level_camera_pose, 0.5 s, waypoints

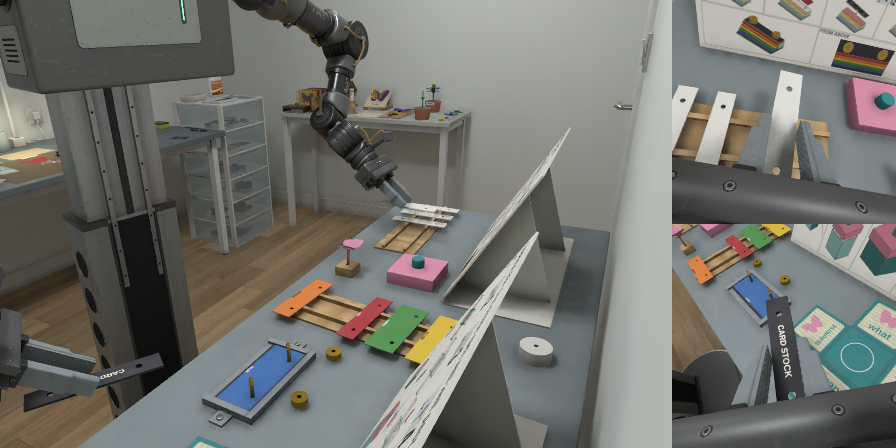R -286 343 447, 68 62 39, 50 0 -87, 27. L 151 389 1134, 66 63 -42, -54 0 -84, 27. Base. Camera 487, -1 37 93, 100 3 0
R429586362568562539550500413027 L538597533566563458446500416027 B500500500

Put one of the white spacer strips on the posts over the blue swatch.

R429586362568562539550500413022 L517594488535563431411500455021
